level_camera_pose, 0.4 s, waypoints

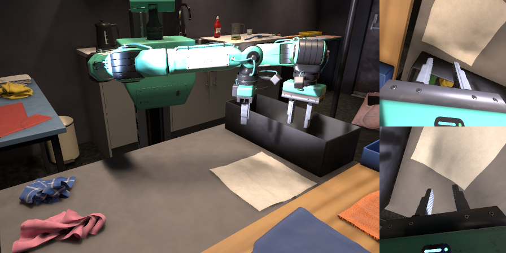R 181 354 884, 1 100 1, -30 1 -95, 40. L 330 336 803, -1 100 -1, -75 0 67, 40. Base. Camera 534, -1 40 92, 100 2 0
R545588471501600501470501405040 L583584451499600499425500567040 B500500500

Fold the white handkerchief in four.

R546599472500600501441501419040 L582594440500600500403500523040
